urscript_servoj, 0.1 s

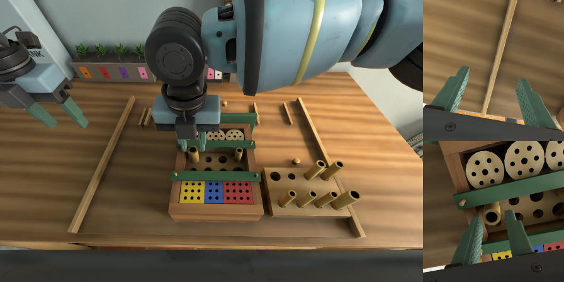R joints 136 7 -97 99 106 -83 91, 418 41 128, 0 0 -100, -1 -100 0, 30. L joints 145 63 -104 113 104 -93 49, 455 319 165, 1 -1 -100, -1 -100 1, 61. Torso joints 382. Base. Head 0 53. Camera 198 0 436, 60 0 -80, 0 -100 0
servoj([2.3658, 0.1274, -1.6874, 1.7329, 1.8448, -1.4512, 1.5864]) # right
rq_move(186) # right
servoj([2.5274, 1.0921, -1.8153, 1.9716, 1.8227, -1.6301, 0.8515]) # left
rq_move(114) # left
set_torso([0.382])
set_base([0.000, 0.000, 0.0000])
set_head([-0.0002, 0.9245])

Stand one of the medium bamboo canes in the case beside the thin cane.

servoj([2.4082, 0.2271, -1.6506, 1.8069, 1.8882, -1.4954, 1.5686]) # right
servoj([2.5258, 1.0898, -1.8162, 1.9718, 1.8221, -1.6287, 0.8535]) # left
set_base([0.000, 0.000, 0.0001])
